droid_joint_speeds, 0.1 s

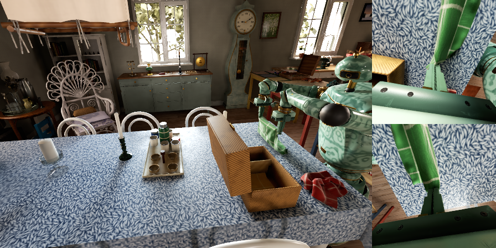R joints 108 37 -77 101 140 -130 6, 536 -164 169, 1 0 -100, 96 27 1, 2. L joints 126 26 -98 108 139 -103 37, 475 72 170, 1 0 -100, -97 -26 -1, 2. Torso joints 180. Base. Camera 857 1073 683, 16 -88 -44, -99 -17 -3

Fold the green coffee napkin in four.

[-0.20, -0.17, 0.06, -0.33, -0.27, 0.04, -0.23, 0.98, -0.23, 0.00, 0.00, -0.20, -0.21, -0.02, -0.17, 1.00, 0.001, 0.000, 0.000, 0.00]
